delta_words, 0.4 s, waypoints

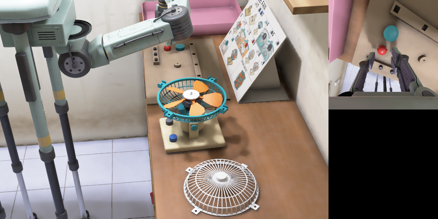R -19 1019 1893, -1 100 -1, 50 0 -87, 43. Base. Camera 1084, -2 59 81, 100 3 0

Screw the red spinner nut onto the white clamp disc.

R right 2 down 34 away 5 tipaway 0 B500500500
